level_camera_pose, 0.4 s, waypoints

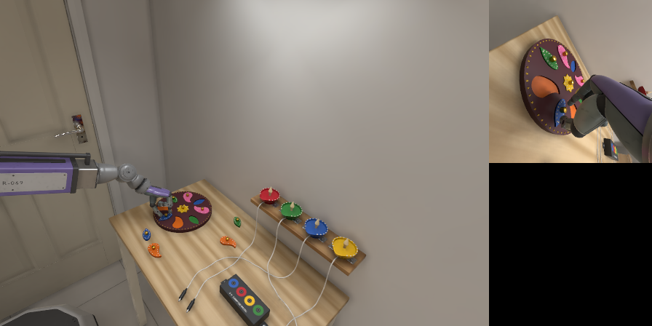R -269 784 842, 23 92 -33, 84 -1 54, 8, tips 15 28 122, 15 68 123, 7 33 77, -7 29 69, -18 30 60. Base. Camera 825, 4 53 85, 100 -8 0
R433696460523592467584499554008t500500500i500500500m500500500r500500500l500500500 B500500500

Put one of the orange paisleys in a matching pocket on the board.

R433691450516592464593499537020t500492500i500507500m500501507r499502508l500501507
